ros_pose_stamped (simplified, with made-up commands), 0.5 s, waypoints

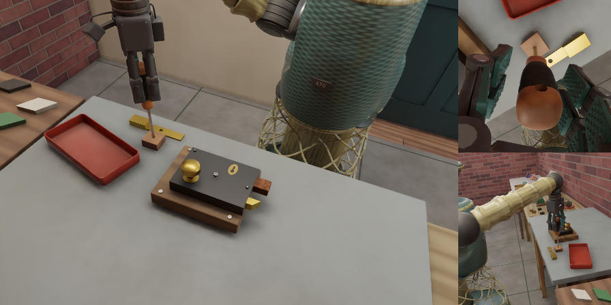R 684 -257 158, -1 6 -100, -71 -70 -4, 57. Camera 1107 143 540, -65 -30 -70, -49 87 8
pose: {position: {x: 0.6838, y: -0.2574, z: 0.1580}, orientation: {x: -0.923, y: 0.383, z: 0.015, w: 0.028}}
gripper: {position: 0.0567}

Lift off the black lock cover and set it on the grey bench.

pose: {position: {x: 0.6845, y: -0.2609, z: 0.1844}, orientation: {x: -0.923, y: 0.383, z: 0.017, w: 0.031}}
gripper: {position: 0.0559}
